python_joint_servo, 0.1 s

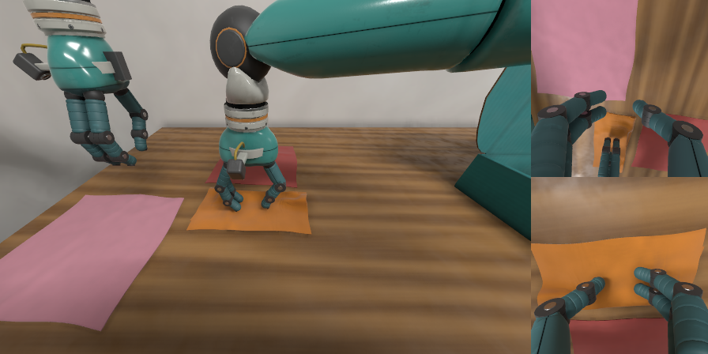R joints 79 22 -74 81 74 -84 -11, 446 26 823, 1 0 -100, 8 100 0, 36, tips 0 -27 145, 12 26 146, -12 26 147. L joints 92 65 -88 102 -85 75 55, 463 222 924, 0 0 -100, 100 0 0, 33, tips 0 25 145, 12 -24 146, -12 -24 146. Torso joints 482. Base. Head 0 35. Camera 196 0 1055, 82 0 -57, 0 -100 0
right.servo_j([1.385, 0.382, -1.291, 1.412, 1.285, -1.465, -0.199])
right.gripper.move(0.036)
right.move_thumb(0.000, -0.027, 0.145)
right.move_index(0.012, 0.026, 0.146)
right.move_middle(-0.012, 0.026, 0.147)
left.servo_j([1.607, 1.130, -1.528, 1.783, -1.478, 1.312, 0.968])
left.gripper.move(0.033)
left.move_thumb(0.000, 0.025, 0.145)
left.move_index(0.012, -0.024, 0.146)
left.move_middle(-0.012, -0.024, 0.146)
torso.move(0.482)
base.move(0.000, 0.000, 0.000)
head.move(-0.002, 0.611)

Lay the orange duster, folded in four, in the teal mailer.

right.servo_j([1.382, 0.381, -1.293, 1.409, 1.282, -1.462, -0.200])
left.move_thumb(0.000, 0.026, 0.145)
left.move_middle(-0.012, -0.025, 0.146)
